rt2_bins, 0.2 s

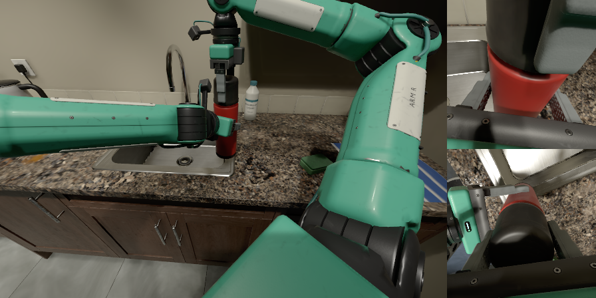R 469 -375 1178, -3 0 -100, 52 -85 -1, 73. L 469 -375 1079, 36 -82 -44, -92 -40 0, 73. Head -41 38. Camera 120 -60 1339, 59 -52 -61, -66 -75 0

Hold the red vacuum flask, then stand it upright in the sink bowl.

0 128 128 129 128 127 212 108 128 128 128 130 127 124 109 128 128
